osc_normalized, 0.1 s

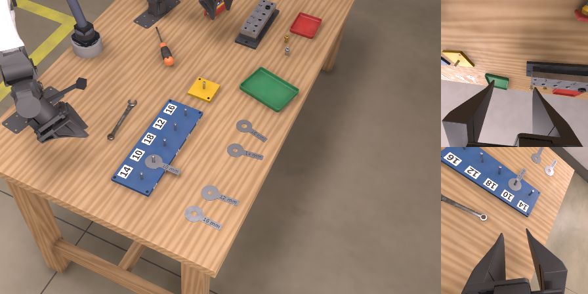R 323 -329 126, 56 17 -81, 71 -60 36, 44. L 322 315 119, 58 -12 -81, 11 99 -6, 75. Camera 1084 -881 1238, -31 52 -80, 82 57 5

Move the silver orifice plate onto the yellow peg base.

[0.020, 0.016, 0.001, -0.083, -0.026, 0.101, -0.17, 0.000, 0.000, 0.000, 0.000, 0.000, 0.000, -1.00]
